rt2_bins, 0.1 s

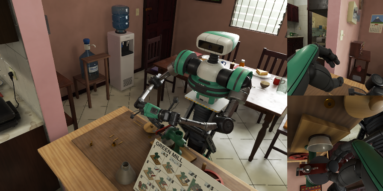R 399 -87 140, 16 99 5, -51 13 -85, 26, tips 16 27 124, 24 67 125, 7 69 126, -10 43 56, -22 42 51. L 516 -137 323, -28 -81 -52, -65 56 -52, 30, tips 15 -24 125, 23 -69 126, 6 -70 126, -10 -40 66, -21 -39 60. Base. Camera 1264 553 1026, -62 -58 -52, -70 71 4

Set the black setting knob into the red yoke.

0 128 128 128 128 128 128 181 128 128 128 128 128 128 128 128 128 128 128 128 128 128 128 128 128 128 128 128 128 175 128 128 128 128 128 128 128 128 128 128 128 128 128 128 128 128 128 128
